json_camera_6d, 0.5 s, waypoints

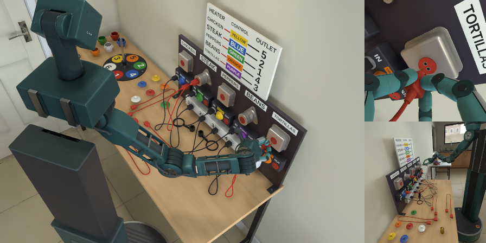R 344 93 1264, 74 -18 65, 67 9 -74, 13, tips 0 -21 151, 2 1 149, -18 11 150. Base. Camera 1308, 1 -68 -73
{"arm": {"position": [0.344, 0.093, 1.264], "rotation": [-0.078, -0.979, -0.188, 0.668, 0.089, -0.739], "gripper": 0.013, "thumb": [0.000, -0.021, 0.151], "index": [0.002, 0.001, 0.149], "middle": [-0.018, 0.011, 0.150]}, "base": [0.000, 0.000, 0.000]}

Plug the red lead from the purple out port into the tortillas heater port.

{"arm": {"position": [0.356, 0.086, 1.270], "rotation": [-0.078, -0.979, -0.188, 0.668, 0.088, -0.739], "gripper": 0.001, "thumb": [-0.001, -0.003, 0.141], "index": [0.002, 0.000, 0.149], "middle": [-0.001, -0.008, 0.137]}, "base": [0.000, 0.000, -0.001]}
